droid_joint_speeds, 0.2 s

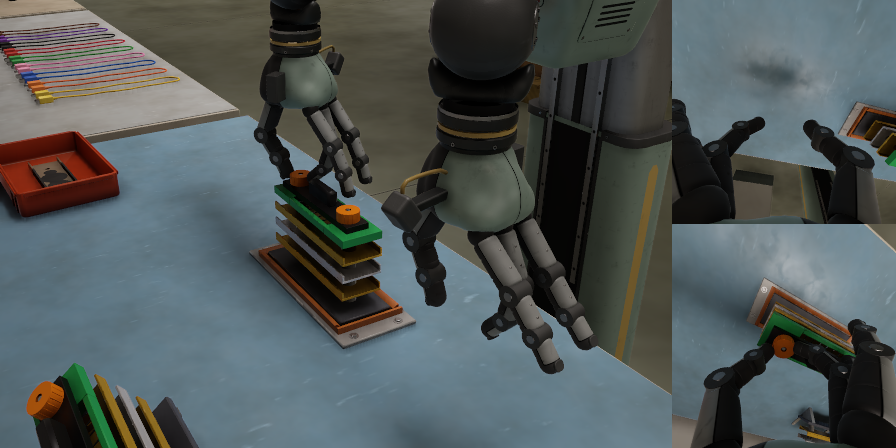R joints 108 11 -105 111 -72 12 67, 427 9 140, 1 1 -100, -54 84 0, 20, tips 0 -20 144, 23 78 145, 0 18 146, -23 78 145. L joints 129 61 -133 115 -75 12 -122, 459 370 148, 0 0 -100, 16 -99 0, 44, tips 0 32 145, 23 -103 129, 0 -30 147, -23 -101 131. Torso joints 730. Base. Camera 813 776 488, -44 -78 -45, -87 50 -1

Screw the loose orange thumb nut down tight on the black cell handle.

[0.00, 0.00, 0.00, 0.00, 0.00, 0.00, -0.02, 0.95, 0.000, -0.062, 0.024, 0.000, 0.000, 0.000, 0.000, 0.101, 0.044, 0.000, 0.000, 0.000, 0.00, 0.00, 0.00, 0.00, 0.00, 0.00, 0.00, 0.64, 0.000, 0.000, 0.000, 0.000, 0.000, 0.000, 0.000, 0.000, 0.000, 0.000, 0.000, 0.000, 0.000, 0.000, 0.000, 0.00]
